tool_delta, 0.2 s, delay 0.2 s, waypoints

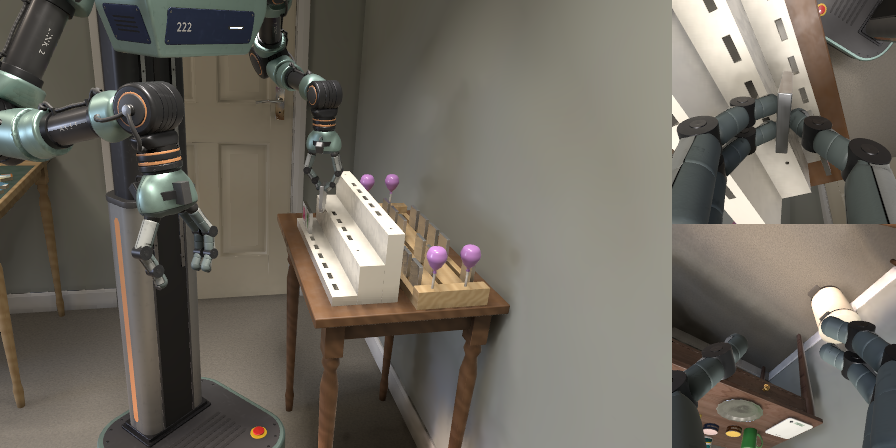R -207 365 707, 17 98 -12, 57 0 82, 56, tips 0 -37 145, 12 36 146, -12 36 146. L -8 427 1356, 4 100 -1, -98 4 18, 5, tips 0 11 145, 12 -11 146, -12 -11 146. Base. Camera 630, 2 37 93, 100 -6 0

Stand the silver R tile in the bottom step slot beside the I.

R500502500499500500501t500500500i500500500m500500500 L456534557500498453495t500489495i500509497m500509497 B500500500
